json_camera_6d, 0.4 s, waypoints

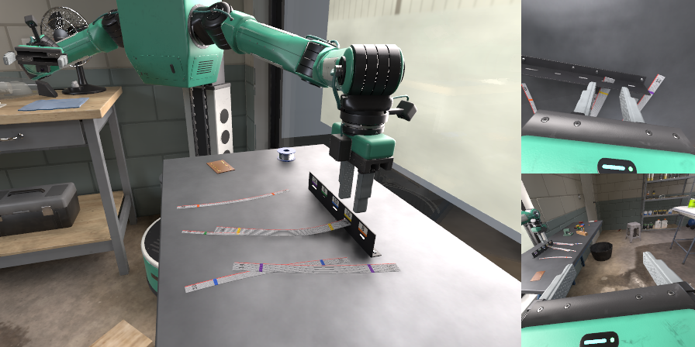R -613 -304 844, 39 46 -80, -92 8 -39, 110. L 157 42 533, 0 91 41, 26 40 -88, 40. Camera 1173, -1 -91 -41
{"right": {"position": [-0.613, -0.304, 0.844], "rotation": [0.115, -0.882, -0.457, -0.915, 0.084, -0.394], "gripper": 0.110}, "left": {"position": [0.157, 0.042, 0.533], "rotation": [0.966, -0.108, 0.237, 0.260, 0.397, -0.880], "gripper": 0.040}}

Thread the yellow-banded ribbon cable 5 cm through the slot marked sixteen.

{"right": {"position": [-0.612, -0.304, 0.844], "rotation": [0.115, -0.883, -0.456, -0.915, 0.084, -0.394], "gripper": 0.110}, "left": {"position": [0.170, 0.065, 0.546], "rotation": [0.966, -0.108, 0.237, 0.260, 0.397, -0.880], "gripper": 0.040}}
